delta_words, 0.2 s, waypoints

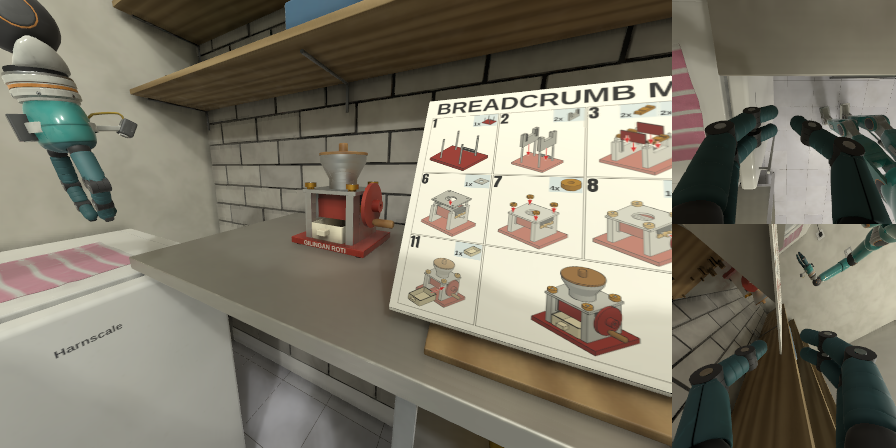R 541 -54 124, -88 -5 48, -39 -50 -77, 36, tips 0 -28 145, 12 26 147, -12 26 146. L -363 63 342, 8 99 12, 85 0 -53, 13, tips 0 16 145, 12 -15 147, -12 -15 146. Base. Head 18 14. Camera 186, 0 24 97, 100 0 0

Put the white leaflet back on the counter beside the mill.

R right 4 down 2 away 13 tipaway 0 open 1t500499500i500499500m500500500 L right 0 tipaway 0 open 1t500500500i500500500m500500500 B500500500
